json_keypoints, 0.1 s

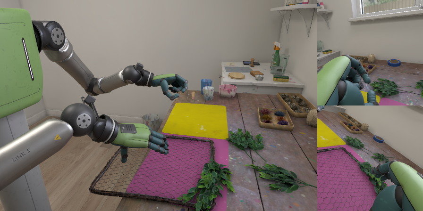R 513 28 939, 6 35 -93, 82 51 25, 96, tips 15 -12 123, 21 106 124, 4 106 125, -13 107 122, -28 104 102. L 552 342 1005, 70 -20 -68, -61 -65 -45, 7, tips 17 -30 105, 18 -61 106, 6 -43 73, -10 -40 65, -22 -39 59. Camera 731 -453 1293, -31 87 -37, 95 32 -2
{"right": {"points": [505.5, -15.0, 1051.1, 465.1, -2.1, 924.8, 560.5, 57.3, 953.6], "thumb": [14.9, -12.0, 123.1], "index": [21.1, 105.7, 124.2], "middle": [3.9, 106.3, 125.3], "ring": [-12.5, 106.7, 121.6], "little": [-28.2, 104.4, 102.2]}, "left": {"points": [467.7, 365.2, 1087.4, 544.0, 333.0, 999.5, 560.4, 350.5, 1011.4], "thumb": [17.4, -30.4, 105.2], "index": [18.2, -60.9, 106.0], "middle": [6.2, -43.2, 73.4], "ring": [-10.1, -40.3, 65.3], "little": [-21.5, -38.9, 58.8]}}

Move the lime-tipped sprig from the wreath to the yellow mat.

{"right": {"points": [499.4, 23.3, 1034.4, 471.2, 8.5, 904.9, 553.8, 85.9, 930.1]}, "left": {"points": [503.6, 348.9, 1070.3, 563.0, 310.9, 972.0, 585.8, 327.6, 984.1], "thumb": [17.5, -28.7, 106.6], "index": [17.6, -65.8, 107.6], "middle": [6.0, -43.5, 75.1], "ring": [-10.1, -41.0, 66.1], "little": [-21.1, -38.9, 60.3]}}
